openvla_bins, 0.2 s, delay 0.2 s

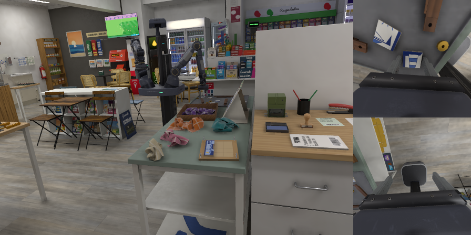R -317 -380 2307, 8 95 29, -95 -2 32, 110. L 290 -229 2645, 8 96 29, -100 7 4, 57. Base. Camera 576, -8 -96 -28

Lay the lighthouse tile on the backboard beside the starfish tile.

128 128 128 128 128 128 255 128 128 128 128 128 128 99 128 128 128
